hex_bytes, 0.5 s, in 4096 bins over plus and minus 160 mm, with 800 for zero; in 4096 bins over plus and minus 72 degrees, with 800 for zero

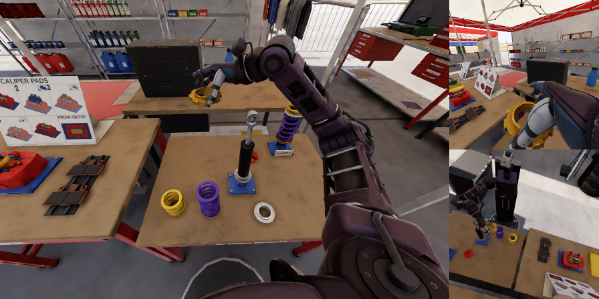R -62 198 394, -70 69 -20, -39 -13 91, 81, tips 6 -4 104, 21 112 91, 3 104 102, -13 93 99, -32 81 88. Base. Head -17 48. Camera 1374, 0 74 67, 100 0 0

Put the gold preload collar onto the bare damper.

8037FF8028008008000008008008008008008008008008008008008008008008006872D57F4800800
